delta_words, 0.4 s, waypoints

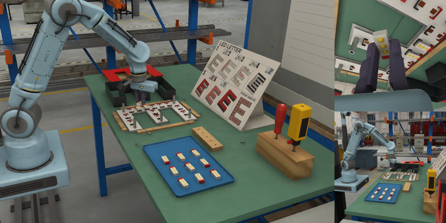R -110 527 1229, 1 100 0, -89 1 45, 14. Base. Camera 622, 0 42 91, 100 -1 0

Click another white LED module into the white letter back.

R left 45 down 3 away 70 ccw 41 close 14 B500500500
